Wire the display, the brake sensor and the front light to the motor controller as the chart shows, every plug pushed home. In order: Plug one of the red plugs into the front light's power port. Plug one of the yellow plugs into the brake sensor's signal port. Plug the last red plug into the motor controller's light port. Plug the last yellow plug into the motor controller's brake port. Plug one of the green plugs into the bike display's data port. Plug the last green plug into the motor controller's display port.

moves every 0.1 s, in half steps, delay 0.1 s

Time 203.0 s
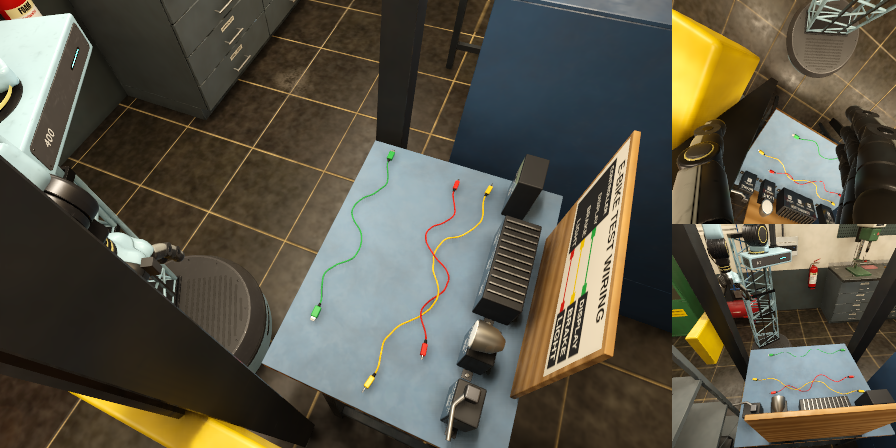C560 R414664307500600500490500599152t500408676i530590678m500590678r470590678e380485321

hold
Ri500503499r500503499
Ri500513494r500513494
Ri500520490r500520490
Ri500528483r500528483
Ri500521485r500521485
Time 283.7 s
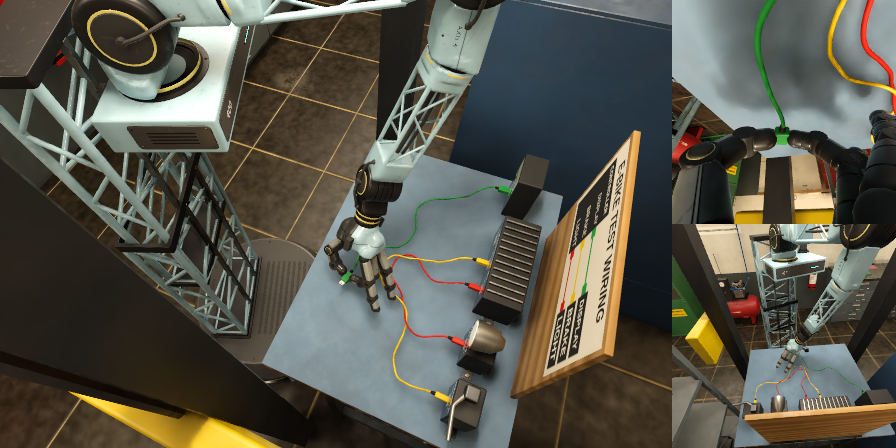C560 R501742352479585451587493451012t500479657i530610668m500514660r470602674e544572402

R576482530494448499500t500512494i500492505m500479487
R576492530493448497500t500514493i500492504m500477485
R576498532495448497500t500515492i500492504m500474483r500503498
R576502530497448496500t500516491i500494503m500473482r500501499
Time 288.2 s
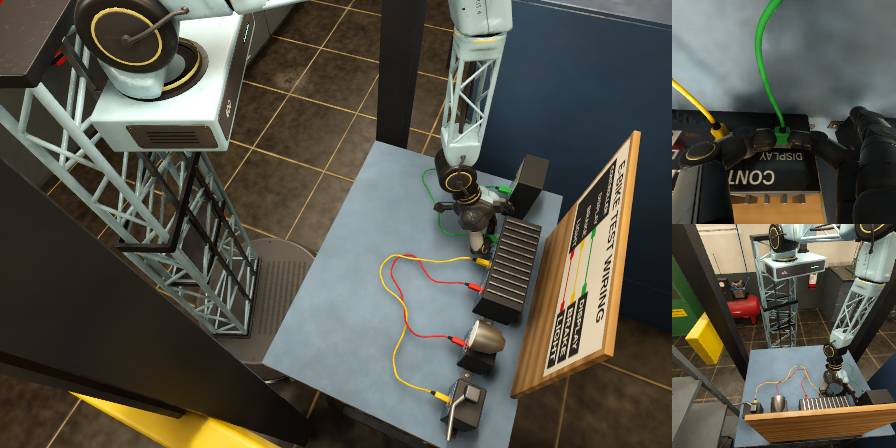C560 R588746377547587483539497592011t500479656i530595676m500514659r470594676e543573410

R498500500
R496500501
R496500501
Rt500513494i500498501m500477486r500498501
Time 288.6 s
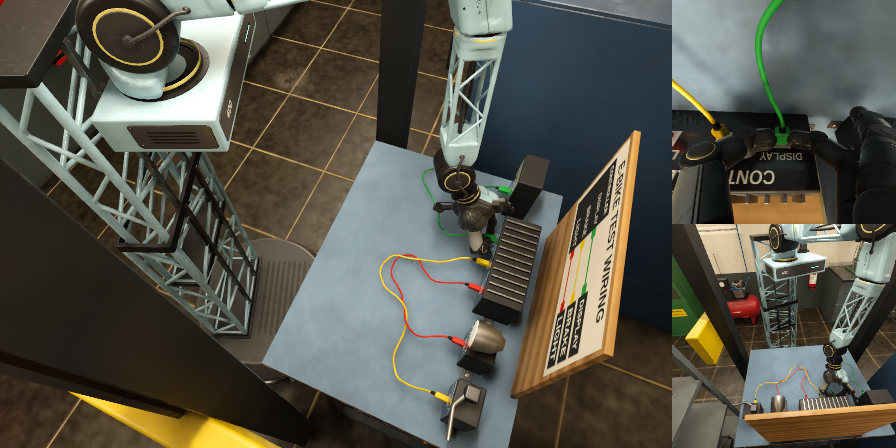C560 R588746377547587483539497592011t500479656i530595676m500514659r470594676e543573410

Ri500499501r500499500
Rt500514492i500499500m500475484
Rt500512494m500480488
Rt500504498m500492496
R500500500t500499500i500501500m500499500
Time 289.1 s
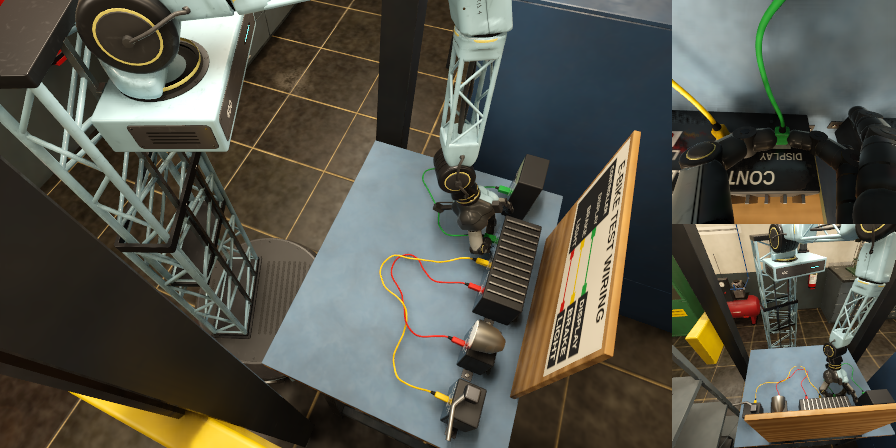C560 R588746377547587483539497592012t500479657i530593676m500514660r470593677e543573410

Rm500501500
R500498500t500499500
R500494500
R496490503t500497499m500502499e500488488
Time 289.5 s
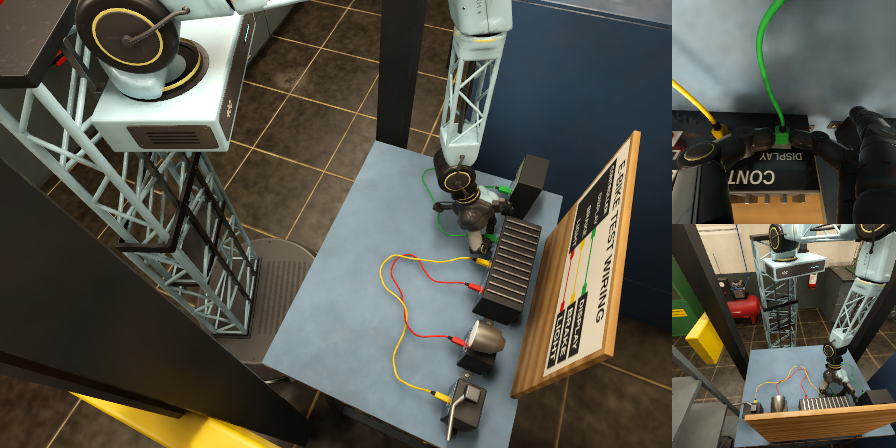C560 R588746377547587483539497592016t500477657i530594677m500516660r470593676e543573410

R487478504500502500500t500493501i500510495m500508499r500510495e497476494
R475464506502504500500t500489501i500517491m500512500r500520489e493466507
R458450515502510500500t500488502i500517490m500513500e488452522
R446440519502516498500t500489504i500516489m500512500r500519488e483442531
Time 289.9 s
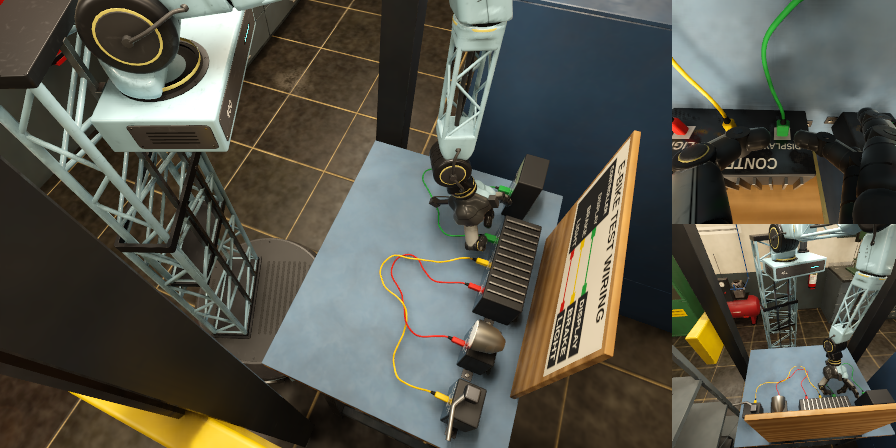C560 R582739378546587482542496591035t500468658i530609669m500526660r470607670e542565411

R435436523502520498500t500489509i500515489m500512506r500517488e478436540
R427434523502524500500t500490511m500511509e473434545
R425432523502524500500t500495507i500506495m500507508e469432546
R425432523502524498500t500499502i500502498r500503497e467434546
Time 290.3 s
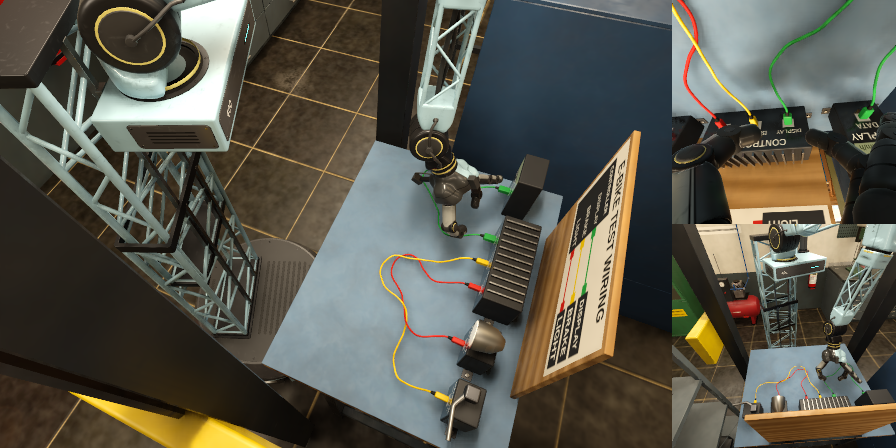C560 R567724383545586476556494583061t500456668i530624658m500540668r470622660e536550419

R427436523502524498500t500501499
R432442520502522500500t500500499i500504497r500504496
R452456514502516500500t500502497
R469472509500510500500t500501498i500502498
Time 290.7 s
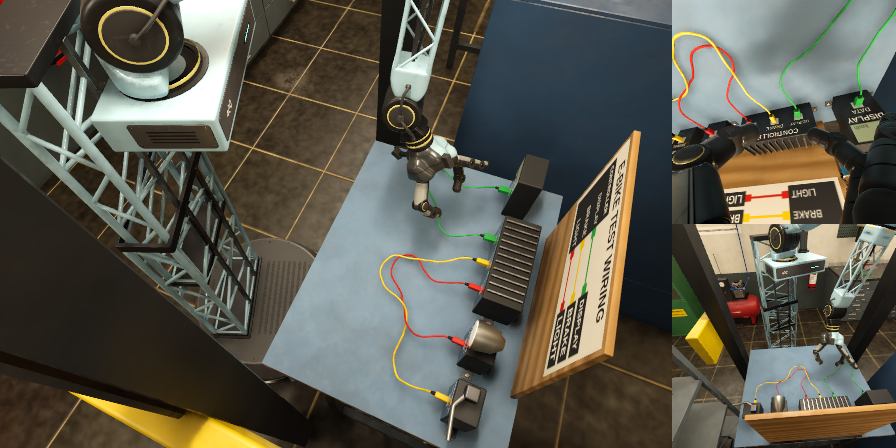C560 R554712387542586472568491573061t500457668i530624658m500541669r470622660e530538425

R487488504t500501499r500503497
R496498501500502502500
R500500500
hold
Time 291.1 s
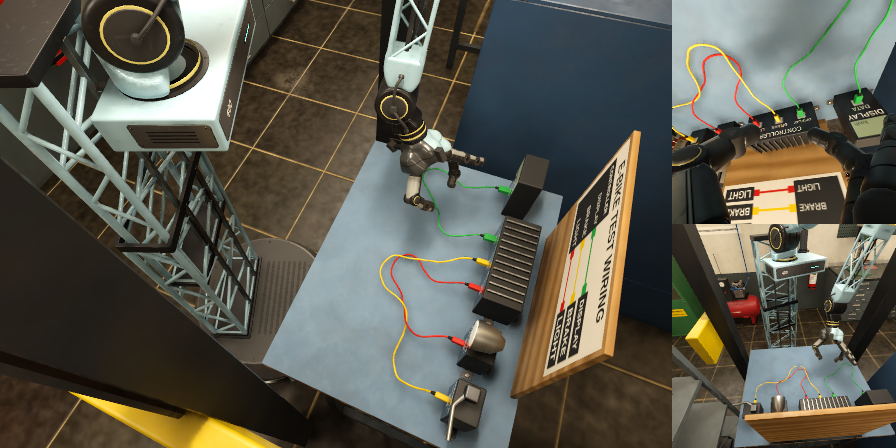C560 R552710388541586471569491571060t500457667i530625657m500541669r470621660e529536426

Rr500503497
hold
hold
Rr500503497
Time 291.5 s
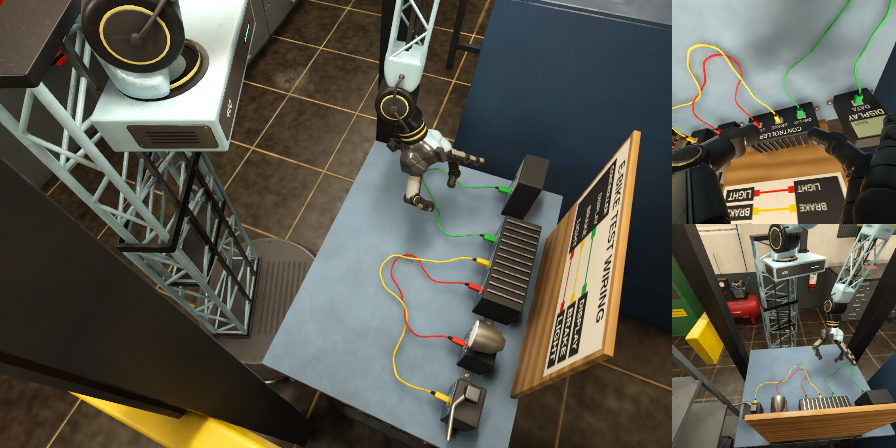C560 R552710388541586471569491571060t500457667i530625657m500541669r470620661e528536426

hold
Rr500503497
Rr500503497
Rr500506494
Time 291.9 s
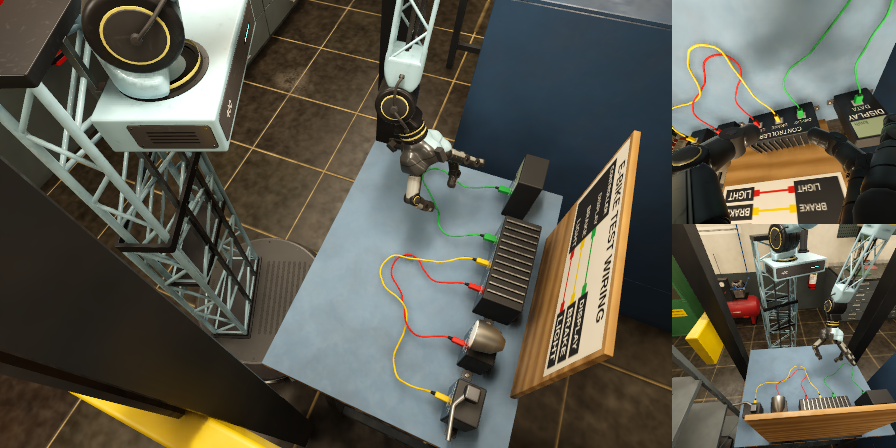C560 R552710388541586471569491571060t500457667i530625657m500541669r470618663e528536426

hold
hold
hold
